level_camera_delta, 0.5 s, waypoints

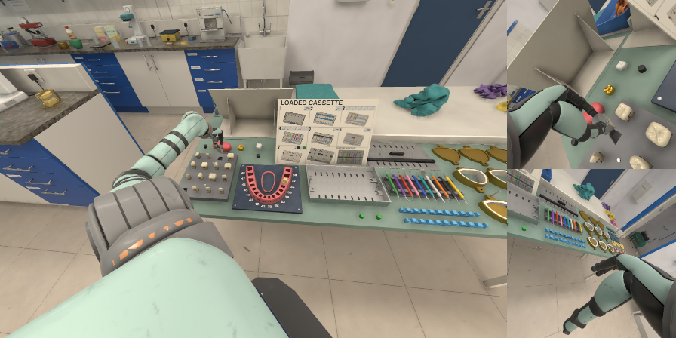R 464 389 -2, 0 100 0, 78 0 62, 81, tips 13 -10 103, 18 89 104, 3 90 105. L -184 530 642, 0 100 0, -36 0 -93, 4, tips 13 -27 104, 15 -51 106, 6 -37 54. Base. Head 52 45. Camera 1430, -4 74 68, 100 5 0

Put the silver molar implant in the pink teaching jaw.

R500500500500500500500 L552492449499543500496t501487495i501515495m500499499 B500500500 E500500
